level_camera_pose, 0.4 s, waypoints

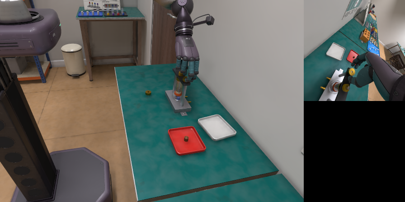R 144 326 611, -1 100 2, 19 2 -98, 32, tips 15 23 124, 24 70 126, 7 70 125, -10 40 66, -21 39 59. Base. Camera 485, 3 59 81, 100 -5 0
R536581403499600502519502402032t500500500i500500500m500500500r500500500l500500500 B500500500

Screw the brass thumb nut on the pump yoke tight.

R536581403500600500546500411032l499500500
